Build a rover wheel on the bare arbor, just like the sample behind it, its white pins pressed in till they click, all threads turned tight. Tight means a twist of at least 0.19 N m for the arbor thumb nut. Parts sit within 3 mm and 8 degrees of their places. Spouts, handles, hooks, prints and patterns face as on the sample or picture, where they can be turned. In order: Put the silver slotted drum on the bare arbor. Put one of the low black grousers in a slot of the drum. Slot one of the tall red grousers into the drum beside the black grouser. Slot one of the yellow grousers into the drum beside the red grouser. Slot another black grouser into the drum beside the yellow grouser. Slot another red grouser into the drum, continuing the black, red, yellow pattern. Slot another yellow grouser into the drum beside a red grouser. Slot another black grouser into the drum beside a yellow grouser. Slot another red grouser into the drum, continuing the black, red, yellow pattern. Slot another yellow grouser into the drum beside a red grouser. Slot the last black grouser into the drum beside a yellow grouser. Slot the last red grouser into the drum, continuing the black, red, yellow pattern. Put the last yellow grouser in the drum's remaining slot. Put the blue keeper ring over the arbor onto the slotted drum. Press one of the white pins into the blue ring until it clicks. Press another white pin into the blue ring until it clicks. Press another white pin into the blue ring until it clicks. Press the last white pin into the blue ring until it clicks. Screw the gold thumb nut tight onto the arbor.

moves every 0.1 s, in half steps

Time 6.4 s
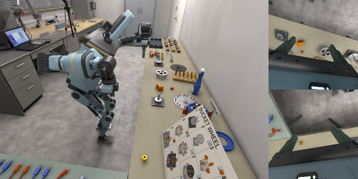C535 R472621390501600500510500600110e396574408 L525607530499600500510500600110e522586599

B526503486
B519502490
B513501493
B507501496
hold
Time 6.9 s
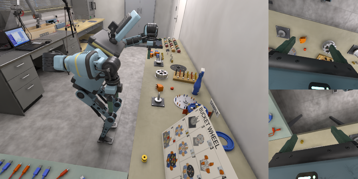C535 R476621388501600500513500599110e401574408 L534607526499600500513500599110e533586595

hold
hold
hold
hold
hold
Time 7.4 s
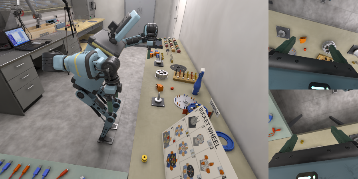C535 R476621388501600500513500599110e401574408 L534607526499600500513500599110e533586595

hold
L521500519500502500460e496486526
L543500543500502500460e490468553
L570500569500502500460e485462575
L587498586500504500465e477454581
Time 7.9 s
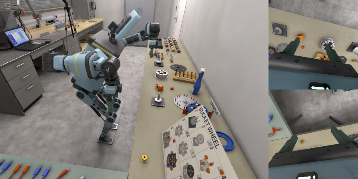C535 R476621388501600500513500599110e401574408 L543607535499600500515500599077e532581605

L596498593500506500500e475462575
L596498593e478474559
L596500595500504498500e485490547
L594508592500506498500e494506536
L581542578
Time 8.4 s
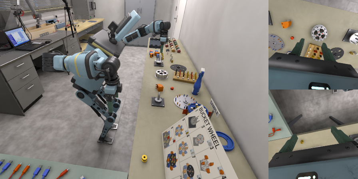C535 R476621388501600500513500599110e401574408 L569608560499600499519501598057e527576621

L564582560
L542612539502502498500
L521620519e508554529
L508600507
L502570500
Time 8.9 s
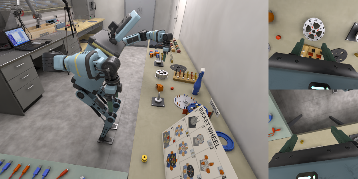C535 R476621388501600500513500599110e401574408 L579635570500600500521500598057e529590628

L500536498
hold
L500500500
hold
L500500500500504500500
L500500502500516500500
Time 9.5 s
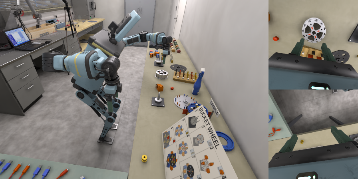C535 R476621388501600500513500599110e401574408 L579639570500600500522500598057e530592629

L500506504500528500500
L500536504500526500500
L500566504500518500500e501526510
L500578502
L500572500500504500500
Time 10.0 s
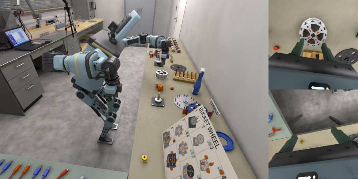C535 R476621388501600500513500599110e401574408 L579651571500600500539500592057e530597631

L500562500
L500546500
L500526500
hold
hold
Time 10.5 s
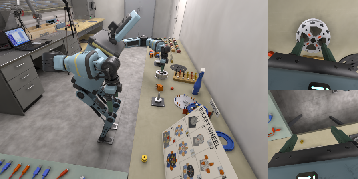C535 R476621388501600500513500599110e401574408 L579662571500600500540500592057e531603631

hold
L502514500
L502528500
L502534500
L500532500e500508500
L500532500
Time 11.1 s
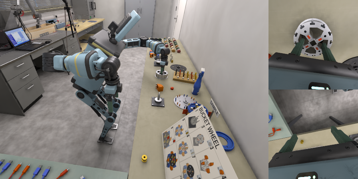C535 R476621388501600500513500599110e401574408 L579668571500600500540500592057e531605631

L500526500
L500518500500500502500
hold
hold
hold
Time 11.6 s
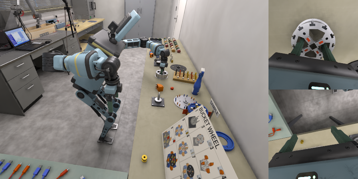C535 R476621388501600500513500599110e401574408 L579672571499600500540500592057e531607630

L500498500500500500460
L500500500500500500460
L500500500500500500460
L500500500500500500490
L500500500500500500490
L500500500500500500490
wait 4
L500476500
